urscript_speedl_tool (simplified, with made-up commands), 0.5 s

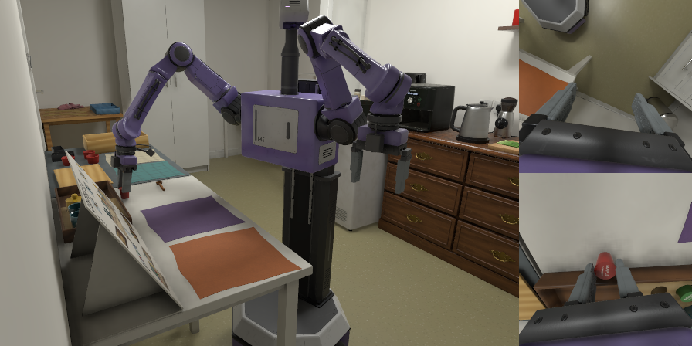R -485 457 1232, -12 99 -9, 62 0 -78, 35. L 267 269 775, 0 100 0, 75 0 -66, 94. Base. Camera 503, 0 31 95, 100 -1 0

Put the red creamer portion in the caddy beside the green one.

right: speedl(in_tool([-0.087, 0.077, -0.091, 0.00, 0.00, 0.00]), a=5)
right: rq_move(167)
left: speedl(in_tool([0.000, 0.000, 0.000, 0.00, 0.00, 0.00]), a=5)
left: rq_move(0)
set_base([0.000, 0.000, 0.000])
